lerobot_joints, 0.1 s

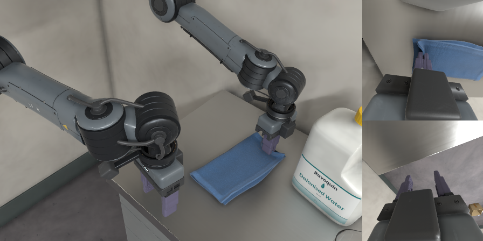R joints -3 -4 -10 97 -45 -97 -26, 378 -104 952, 0 0 -100, 99 -17 0, 58. L joints 1 -2 2 77 8 -78 -20, 423 260 847, 0 0 -100, -16 -99 0, 3. Torso joints 654. Base. Camera 671 -366 1521, -50 54 -68, 73 69 2
{"right_j1.pos": -3.3, "right_j2.pos": -4.3, "right_j3.pos": -9.8, "right_j4.pos": 97.4, "right_j5.pos": -44.5, "right_j6.pos": -96.7, "right_j7.pos": -26.3, "right_grip.pos": 62, "left_j1.pos": 1.0, "left_j2.pos": -1.7, "left_j3.pos": 2.5, "left_j4.pos": 77.4, "left_j5.pos": 8.3, "left_j6.pos": -78.5, "left_j7.pos": -19.5, "left_grip.pos": 3, "t1.pos": 654.3, "forward.pos": 0.0, "left.pos": 0.0, "turn_left.pos": 0.0}

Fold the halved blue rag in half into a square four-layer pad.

{"right_j1.pos": -3.3, "right_j2.pos": -4.3, "right_j3.pos": -9.8, "right_j4.pos": 97.4, "right_j5.pos": -44.5, "right_j6.pos": -96.7, "right_j7.pos": -26.3, "right_grip.pos": 62, "left_j1.pos": 1.0, "left_j2.pos": -1.6, "left_j3.pos": 2.3, "left_j4.pos": 77.3, "left_j5.pos": 8.4, "left_j6.pos": -78.0, "left_j7.pos": -19.4, "left_grip.pos": 45, "t1.pos": 654.3, "forward.pos": -0.1, "left.pos": 0.0, "turn_left.pos": 0.0}
